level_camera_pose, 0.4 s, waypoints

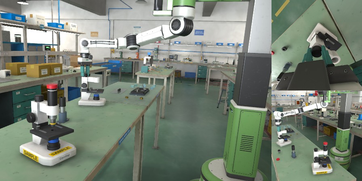R -364 200 1595, 0 100 1, 66 0 75, 31. Base. Camera 422, 1 19 98, 100 -5 0
R409550649500600501566500575031 B500500500

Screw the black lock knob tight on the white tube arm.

R409550649499600500600501494027 B499500500
